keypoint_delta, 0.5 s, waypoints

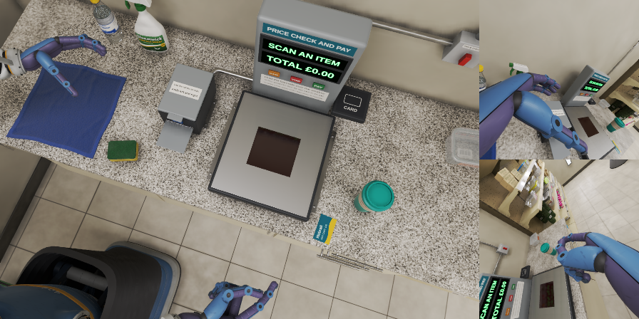R -2 701 -9, 41 25 88, 77 42 -48, 0, tips 38 92 108, 30 121 141, 6 30 71, -9 27 69. L -384 760 464, 89 29 -36, -37 -2 -93, 116, tips 15 27 139, 23 -111 142, 6 -111 142, -11 -111 137. Camera 1124, 0 96 29, 100 0 0

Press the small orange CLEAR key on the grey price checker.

R503504531496495502497495502t497498500i500497501m500501496r500502492 L501500500499500500499500500
